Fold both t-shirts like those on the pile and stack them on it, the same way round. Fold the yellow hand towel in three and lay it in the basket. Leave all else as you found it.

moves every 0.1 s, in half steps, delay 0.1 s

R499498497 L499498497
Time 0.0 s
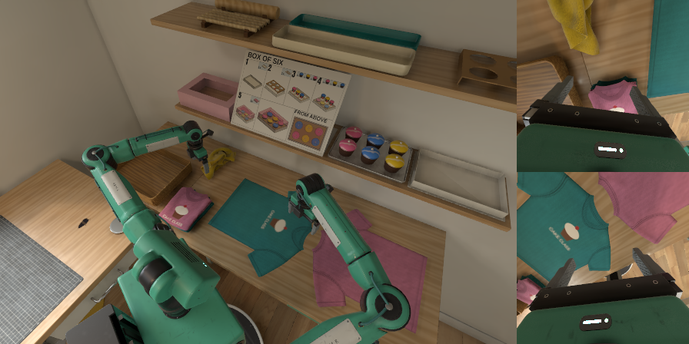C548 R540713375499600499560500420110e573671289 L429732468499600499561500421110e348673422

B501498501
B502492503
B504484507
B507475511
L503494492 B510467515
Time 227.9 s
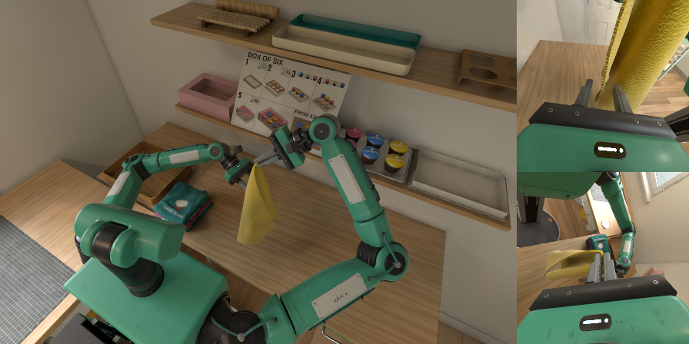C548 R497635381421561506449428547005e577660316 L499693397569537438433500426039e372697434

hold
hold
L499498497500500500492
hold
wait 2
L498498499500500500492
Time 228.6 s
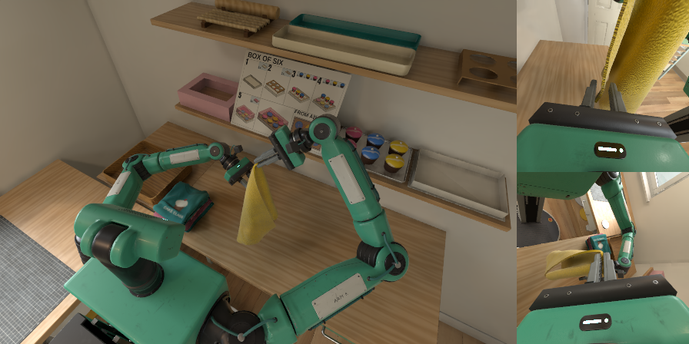C548 R497635381421561506449428547005e577660316 L499693397569537438433500426024e372697434

hold
hold
hold
L497498497500500500493
hold
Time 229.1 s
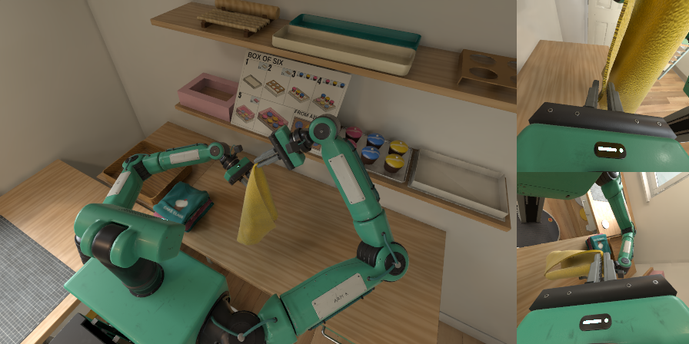C548 R497635381421561506449428547005e577660316 L499693397569537438433500426008e372697434

hold
hold
L499498497500500500495
hold
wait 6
R501498498503498499500 L497498503504500501500
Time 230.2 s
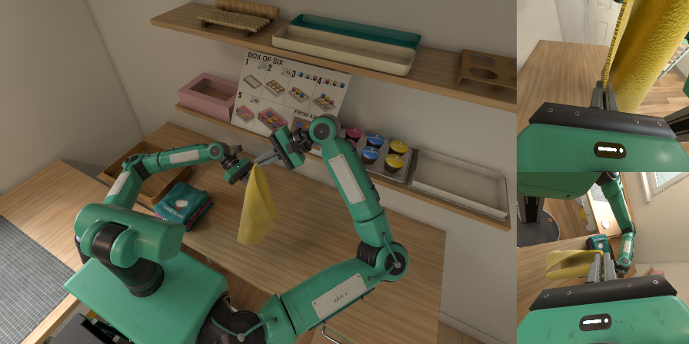C548 R497635381421561506449428547005e577660316 L499693397569537438433500426003e372697434

R504500499505498497500 L494498506506498502500
R508500501505500497500 L491498509508496503500
R508500501506500496500 L488496511507496504500
R510502501508498494500 L487494513509496505500
R512504502509498492500 L486494516511494506500
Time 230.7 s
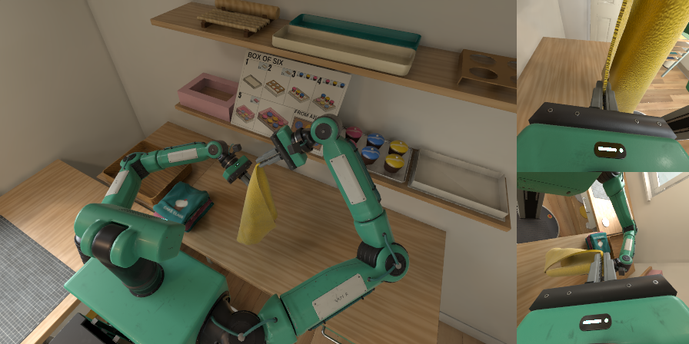C548 R499635381422562508447428544005e577660315 L498693399569542441434501425003e370695435

R516506503509498491500 L483494520513494506500
R518506504512498489500 L480492523514492509500
R522508505515498488500 L479490527518492510500
R525510508517498487500 L477488530520490511500e484456503
R527512509519496487500 L475486532522488511500e482446503
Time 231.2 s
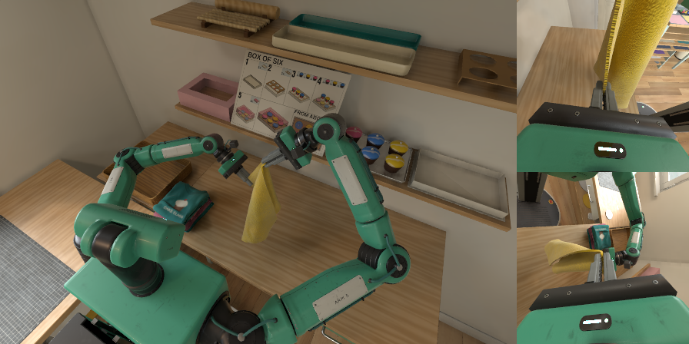C548 R504637383427567513440428536005e578660314 L493691405569553450439506421003e366687436

R530516512520496485500e506504489 L473482535525486515500e482446504
R532520513523496482500e506506487 L470478539527486515500e489448503
R531522515523496480500e506508487 L470476539528486516500e490448499
R532526517523496480500e506514487 L470476539528486516500e492446497
R531528521525496481500e506516487 L472472539528484516500
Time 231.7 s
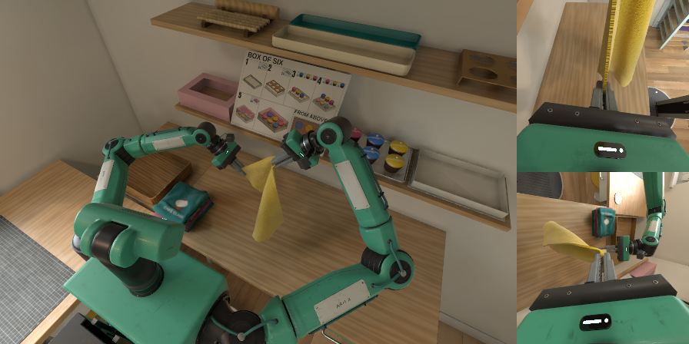C548 R512642386436573524429432521005e580661311 L486687415565570471446516417003e361674436

R530530523525496481500e506516489 L472468539530484518500
R528532524525496481500e506518489 L473466537530484518500
R526534523525496481500 L477466532530486516500
R523534525525496481500 L479468531528486516500
R522532524523496482500 L482466528527486515500
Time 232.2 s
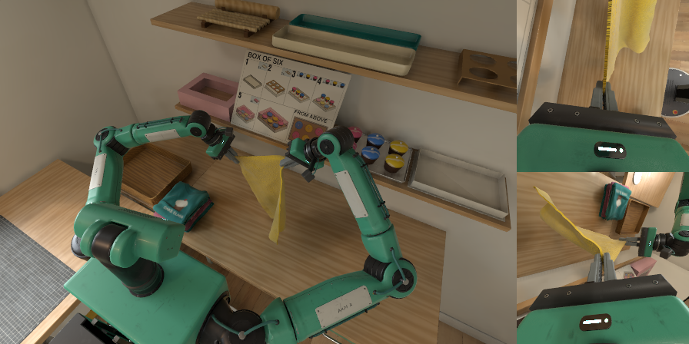C548 R520651393448576538418442504005e581666307 L480679425555583499454530416003e360659434

R520530523520496484500 L485466527525486515500
R516528522520498485500 L486470523523488514500
R512526521517498487500 L488472517522490511500
R508524520515498488500 L491474516520490511500
R506522519514498490500 L492478512516492509500
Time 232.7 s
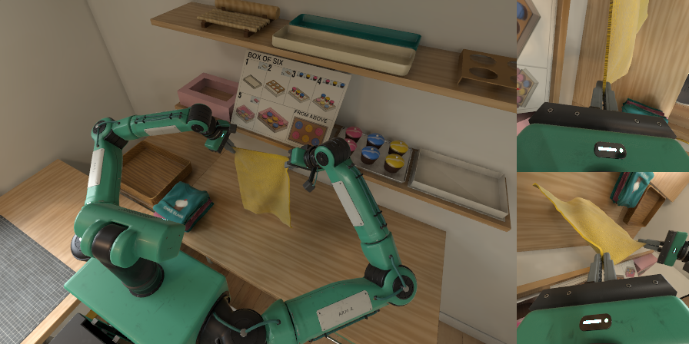C548 R525659400457575551411455491005e583672304 L476672432543588523458541419003e364649433

R506518515511498491500 L494480511515494507500
R504514512511498493500 L493482508513494506500
R503510509509498492500 L496484507509494505500
R501508509508500494500 L496486505507496504500
R500508506506500496500 L497490503508496503500
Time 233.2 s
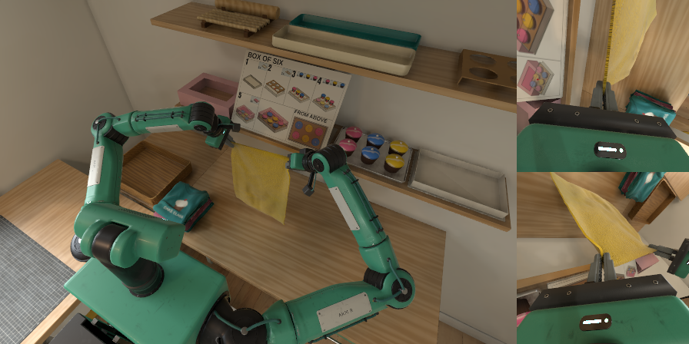C548 R526664404461572558408463485005e583675303 L475667435534587535460547422003e367643431

R500508506506500496500 L495492503508496503500
hold
hold
hold
hold
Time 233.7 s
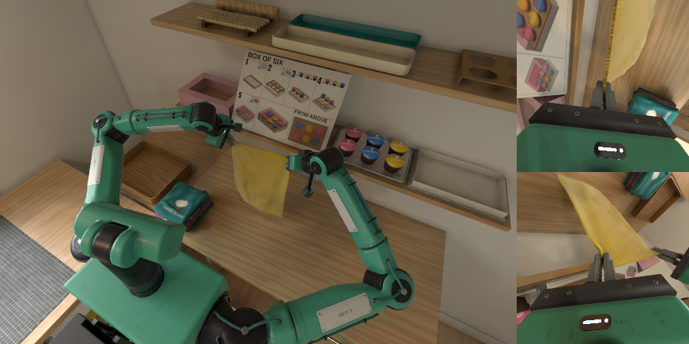C548 R526666406463571560407466484005e583676303 L475666436532586539460550423003e369641431

hold
hold
hold
hold
hold
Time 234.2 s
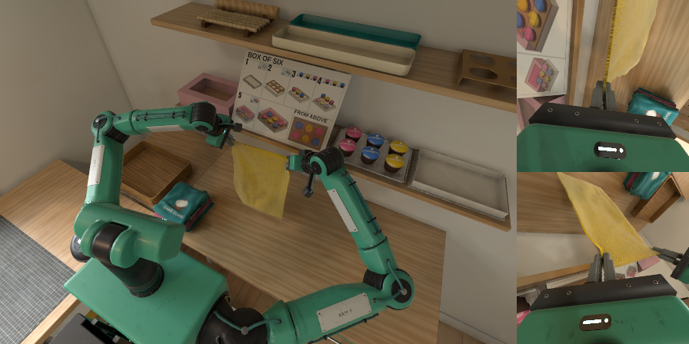C548 R526666406463571560407466484005e583676303 L475666436532586539460550423003e369641431

hold
hold
hold
hold
hold
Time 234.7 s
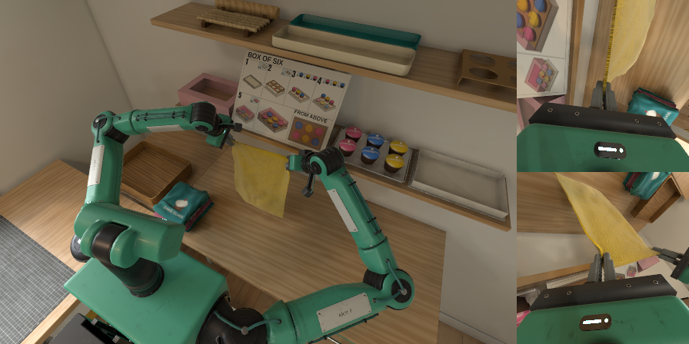C548 R526666406463571560407466484005e583676303 L475666436532586539460550423003e369641431

hold
hold
hold
hold
hold
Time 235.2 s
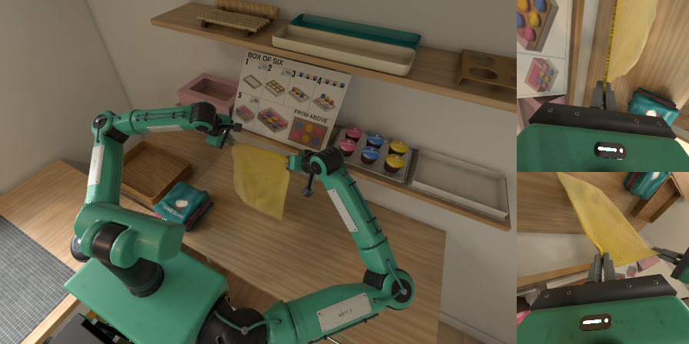C548 R526666406463571560407466484005e583676303 L475666436532586539460550423003e369641431

hold
hold
hold
hold
hold
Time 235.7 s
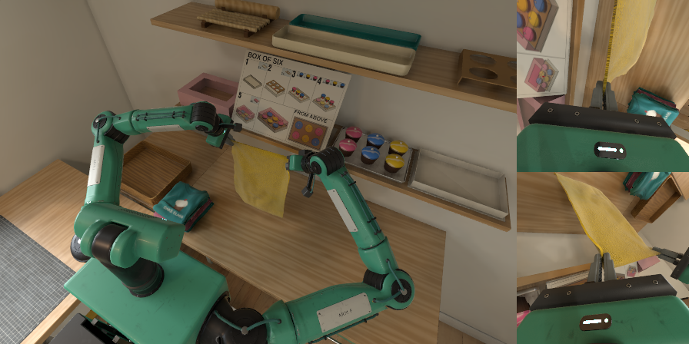C548 R526666406463571560407466484005e583676303 L475666436532586539460550423003e369641431

hold
hold
hold
hold
hold
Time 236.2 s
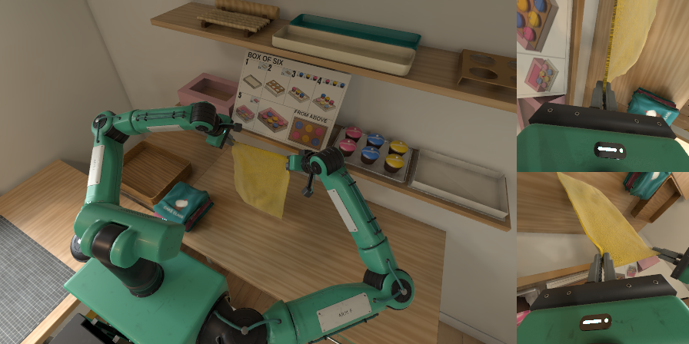C548 R526666406463571560407466484005e583676303 L475666436532586539460550423003e369641431

hold
hold
hold
R497506497498500499500e500498500 L497506497500500500500
R497516497497498501500e502506494 L497516497497500501500
R496524494 L496526494
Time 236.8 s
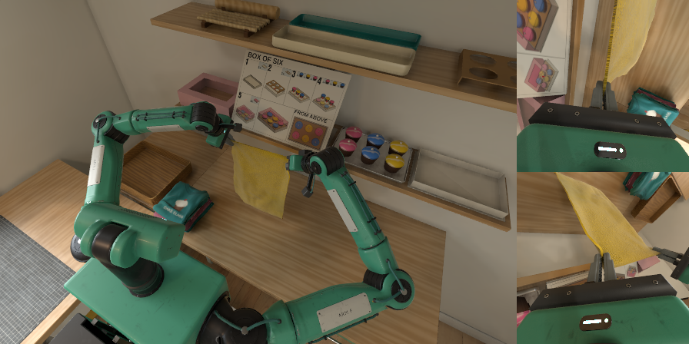C548 R526666406463571560407466484005e583676303 L475666436532586539460550423003e368641431

R496530492497500501500 L494530494497500501500
R493530489 L492532491497500501500
R491532489496500501500 L491530489497500503500
R490530486496498501500 L490528486497500503500e497510503
R489526482496498501500 L489528484497502503500e496506501
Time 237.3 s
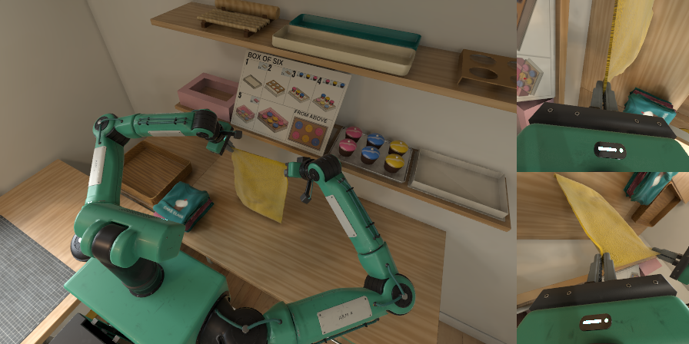C548 R525674404462572558408464484005e584680300 L474674434530588537459547422003e368645432

R487526477496498501500 L486526479495502503500
R484526473495500503500 L484526473495500503500
R480526470495498503500 L481528468494500504500
R481528468495498503500 L479530468494500504500
R481530468493498502500 L478530470492500504500
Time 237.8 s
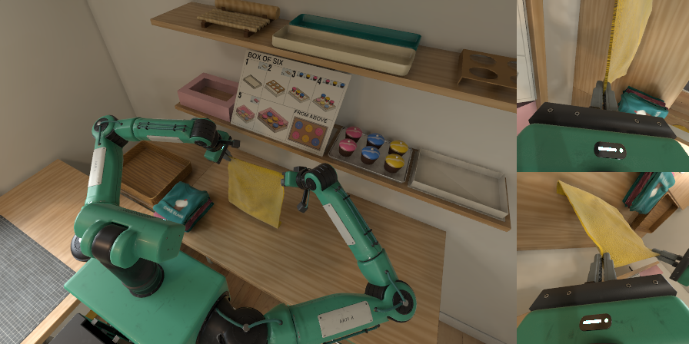C548 R522682398460574554409462485005e584683296 L470682429528590533457542420003e366647432

R479532468491498501500 L480530470492502506500
R479534468489498503500 L479532468489502507500
R480534466489498503500e501508485 L478536465489500507500
R480534464491498503500e503506480 L478536465489500507500
R477536463491496503500 L478536463489502507500
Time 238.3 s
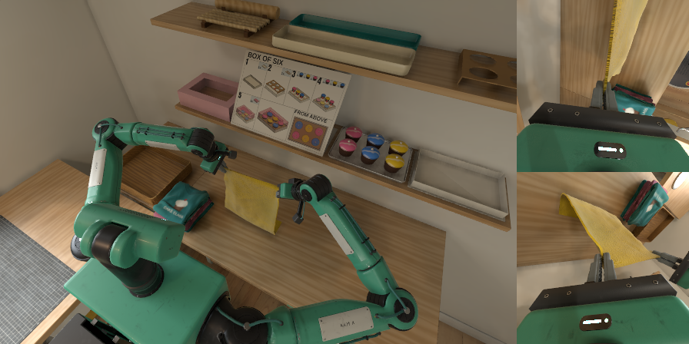C548 R517690390458577547410459486005e585686292 L466690421524594526455534417003e364650433

R477538463491496503500 L477538463489502507500
R478538463491498503500 L476538465489500507500
R477540461488498504500 L477540463489500509500
R475542460486496504500 L475542460489502509500e501514503
R475544460486496504500 L475544460487502508500
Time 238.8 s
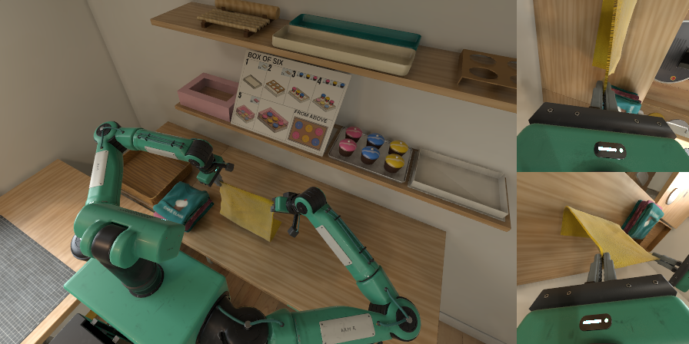C548 R512701381454580539411455488005e585689286 L460701411518597516453523415003e363655434

R473546460488496504500 L473546460487502508500
R474544458488496504500 L473546460486502510500
R476544458488496504500 L475546460486500510500
R477544461486498504500 L477544461487500508500
R475544462486498504500 L475544460487502508500
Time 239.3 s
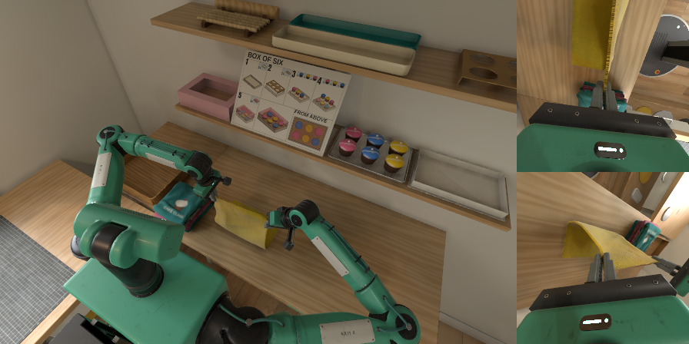C548 R506712370450582529413451490005e585693282 L454713401510599505451509414003e363660435

R475542462489496503500 L475544462489502509500
R477542463491496503500e499510485 L477544463489500507500
R477546461491498503500 L477546461490500505500e499520502
R477546461491498503500 L477546461490500505500e499524502
R477544463491498503500 L475546462492502506500e504530501
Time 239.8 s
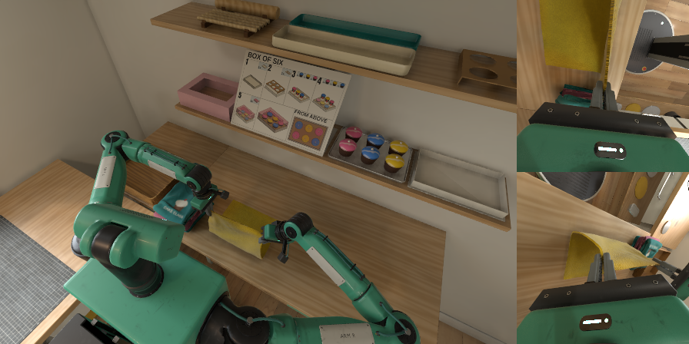C548 R500724361447583519415448493005e585696278 L449725391504600495450497414003e363667436

R478542465491498503500 L476544465491502508500e506530502
R479540468493496502500 L479540468491500508500
R482534471492496504500 L482534471490500505500
R486524479491498503500 L488524479490502505500
R490516484491498501500 L490518486492502506500
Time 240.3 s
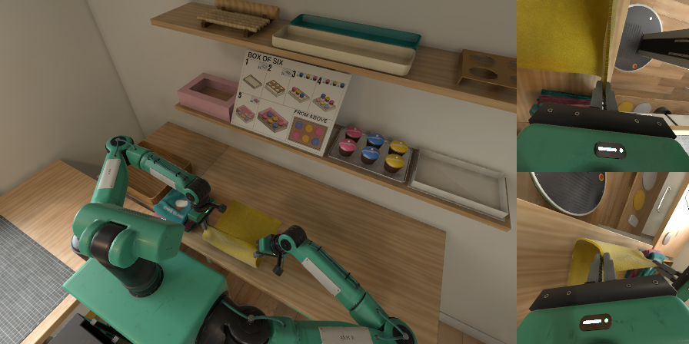C548 R495736352445583511417445495005e584700274 L443735382498599487450488414003e364674436

R494508492 L494510492494500504500
R497502497497500501500
hold
R499498497500500500500
hold
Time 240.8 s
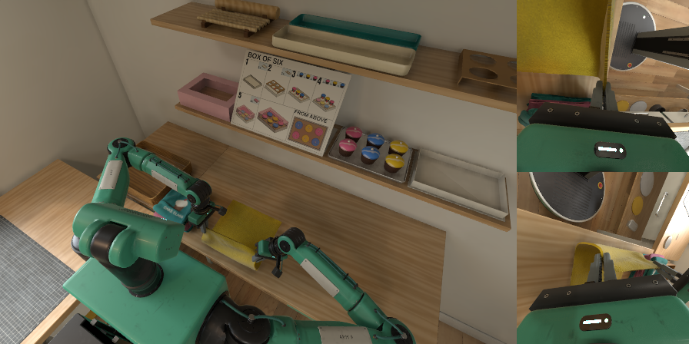C548 R494738350444582507417444497005e583701274 L442738381496598482450483415003e364676436

hold
hold
R499504504498502499500 L499502504495500503500
R501508509494504498500 L501508509489500507500
R504514514492506497500 L504514514486500510500
R507518517494506498500 L505518516486502510500
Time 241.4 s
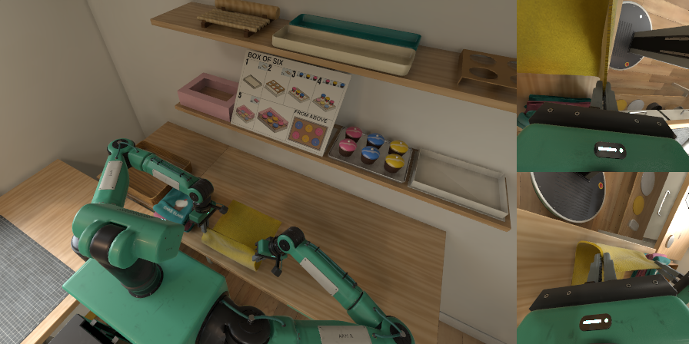C548 R494739351444583506417444500005e583701276 L443739382493597478450477416003e364677436

R506520519494504498500 L505518516486502510500
R506520519494504498500 L507520517486500510500
R508522521492506497500 L508522521485500512500
R510524522492506497500 L507524523484500511500
R509528524492506497500 L509528524484500511500
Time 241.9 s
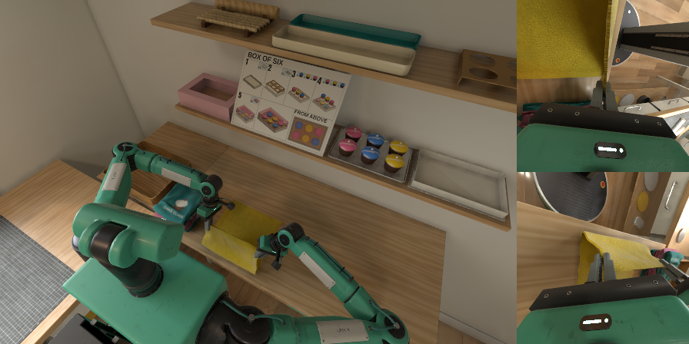C548 R497745357446584503416446507005e582704280 L445745387483592465453461421003e366681436

R509530524492506497500 L509530524484500511500
R509530524492506497500 L510530522484500511500
R509530524492506497500 L508528521484500511500
R510528522492506497500 L508528521486502510500
R508528520494504498500 L508528520489502509500e525516500
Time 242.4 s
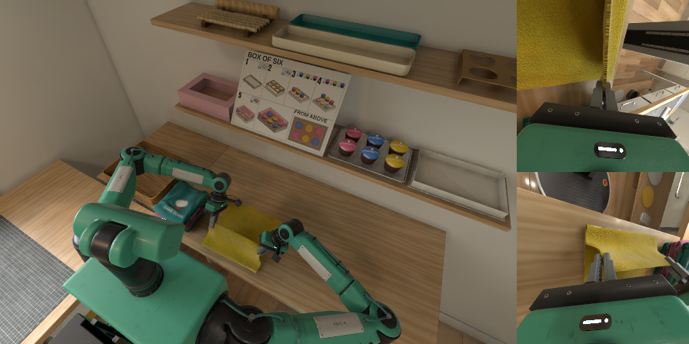C548 R499753363448585500416448515005e581708286 L447753394474584452457445428003e371688436

R508528520495504496500 L507528517489500509500e528518499
R506530519495504496500 L507528517489500509500e526518498
R507526517494504498500 L507526517489500509500
R506524515494504498500 L506524515489500507500
R505518510496506499500 L503518509489500507500
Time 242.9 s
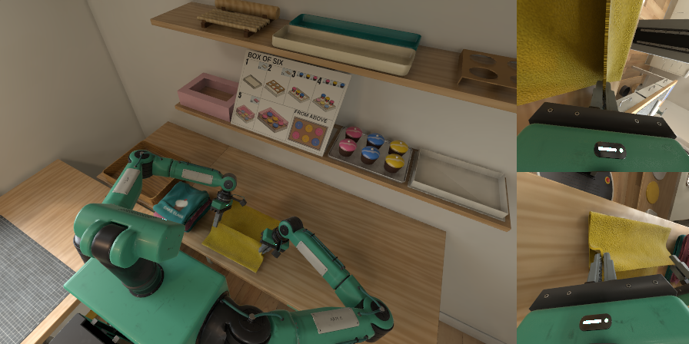C548 R501761369449586497415451521005e579711291 L450760399468576443462435435003e377692436

R504514508496504499500 L502514507489500507500
hold
hold
R498498499501502498500 L498498499500500500500
hold
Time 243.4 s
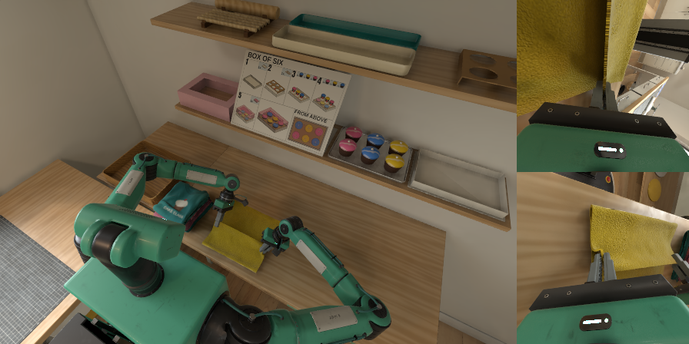C548 R502764370450586496415452524005e578713292 L450763400465571439464430439003e380696435

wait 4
R498498499 L498500499
hold
hold
L498498499
hold
R501500498500500500506 L498498499499500502510
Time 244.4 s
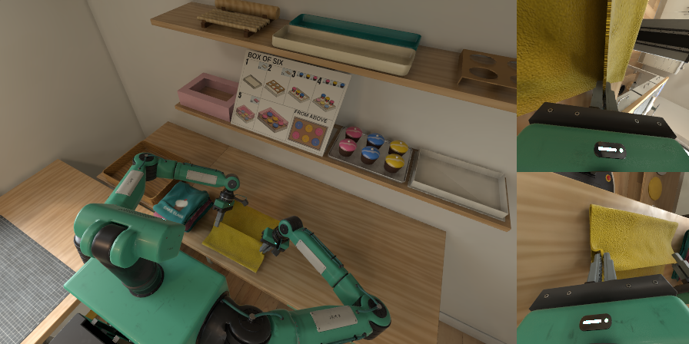C548 R502764370450587496415453524005e578713293 L450763400465571439464430439003e380696435

L498496499499500502507
R503498497500500500510 L501496498500500500511
R507496498 L502496501
R509496497500500500511 L501494503503500499503
R509498497 L503492505
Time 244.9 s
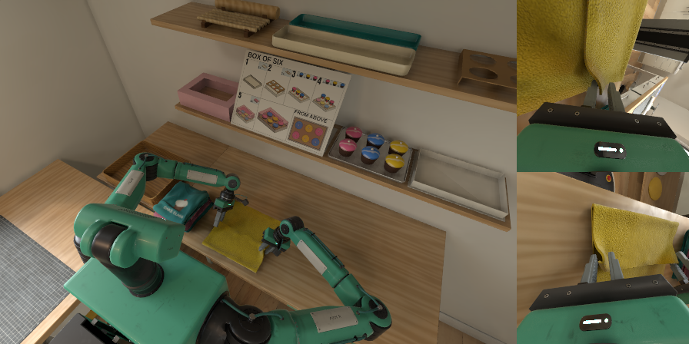C548 R503764370450587496415453524031e578712292 L450763401465571439464429439021e381696435

R510496495498502499500 L505490510505500497500
R514488496497508497500 L510488516506500496500
R518480496498512493503 L512484521506500496503
R520474496498514493500e511476491 L512484521505500497500
R518472496498514493503 L514484521505500497500
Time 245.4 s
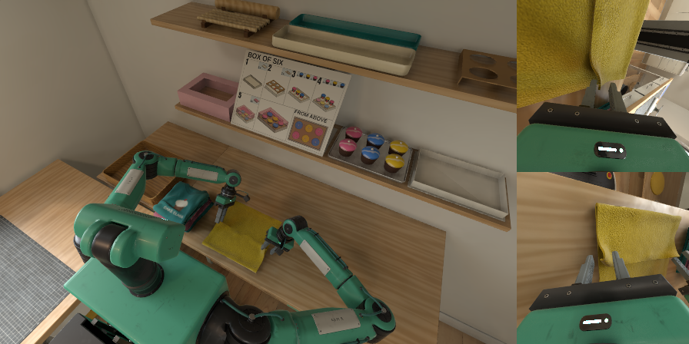C548 R507761369453588498416455530035e579710290 L453760405467574442463433436024e381694435

R517474499498514493500 L513486523505500497500
R513480506496518492500 L511488523508500496503
R509486511492526493500 L510490520511500493500
R505488516490530492500 L511492518511500491500e501482503
R505490523490532492500 L508492520511500493500
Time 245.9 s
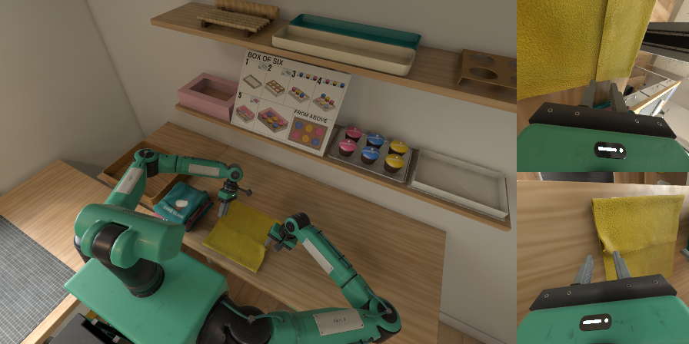C548 R511756371458591502420462547038e581706289 L456757411469579447460439431027e383691436

R506492527491532491500 L510492520513500494504
R507492530491534491500 L510492520513500492500
R508492532491534491500 L511492518513500492500
R506492534490534492500 L508492520513500492500
R505492535490532492500 L509492518513500492503
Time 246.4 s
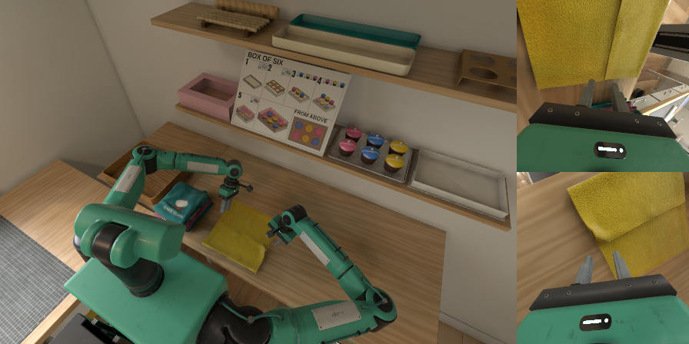C548 R513754379467594505435473571038e580705296 L459756416475586456457450425031e382687436

R507494536491532491500 L508492520513500492500
R508496534491532491500 L509494518513500494500
R506496532491534491500 L509496518513500494500
R504494531492534491500 L509496518513500492504
R506496527492532491500 L507496517511500491500
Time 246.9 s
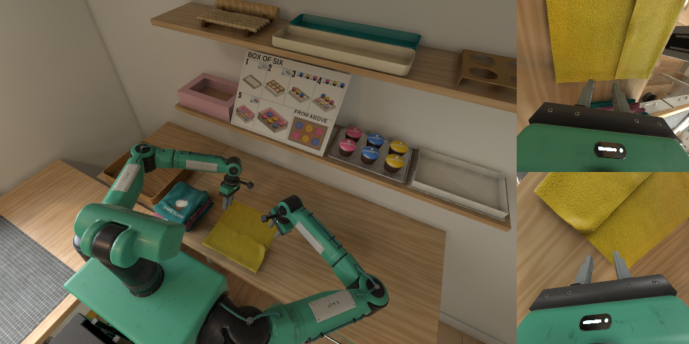C548 R515753388475597505458485589038e578704305 L462755421480592467454461420038e381684437

R504498525492532493500 L508498515511500491500
R505500523494534494500 L508500515513500494500
R503504522494534492500e491494527 L508502515513500494500
R504508520494532492500 L508506515511500493500
R503510522496532492500 L508510515511500493500
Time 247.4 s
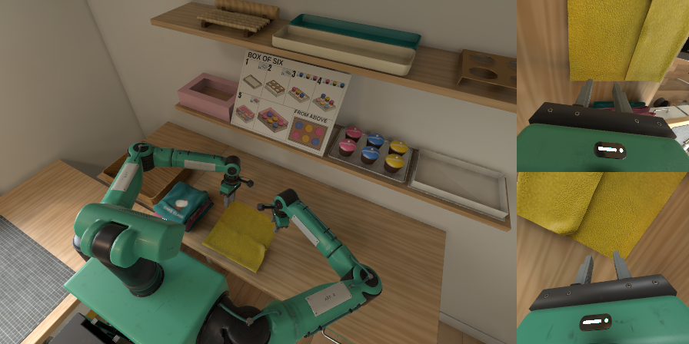C548 R517754395484599504485493599038e575703312 L464755426486596477451473417038e380683437

R503512522496532494500 L508512515511500493500
R504514520496532494500 L508512515513500494500e502494501
R504516518496534492500 L508512513513500494500
R503516518496534492500 L508512513511500493500
R503516518496532492500 L509512511511500493500
